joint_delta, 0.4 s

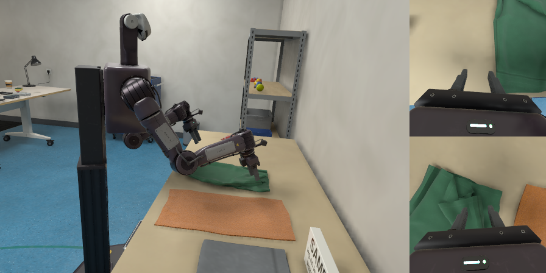R joints 30 13 -13 80 -67 -75 78, 615 -172 860, 39 0 -92, -1 -100 0, 47. L joints -4 -10 6 126 48 -102 -86, 448 234 910, 41 -26 -87, -53 -85 0, 48. Torso joints 746. Base. Camera -11 -1261 1417, 30 91 -29, 95 -30 6

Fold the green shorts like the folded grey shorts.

R496535441482578554469500
